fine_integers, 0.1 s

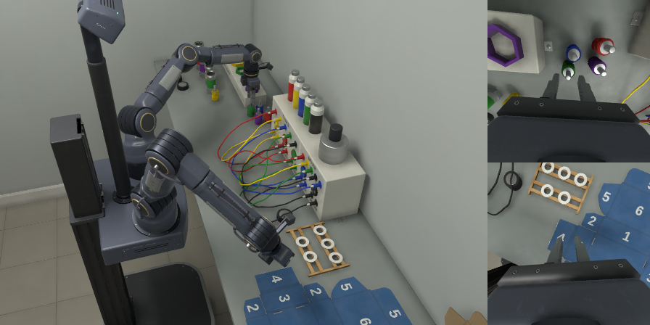R 391 -458 160, 41 22 -88, 47 -88 0, 23. L 593 491 100, 0 0 -100, -1 -100 0, 36. Base. Camera 19 -1293 1301, 22 73 -65, 96 -29 0
39131,-45761,15979,-28508,-7155,-7080,2349,59304,49076,10040,31403,-217,2,3643,0,0,0

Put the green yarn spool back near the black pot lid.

39110,-45781,15981,-28496,-7147,-7085,2349,59281,49126,8374,31409,-210,16,3643,-8,3,-1
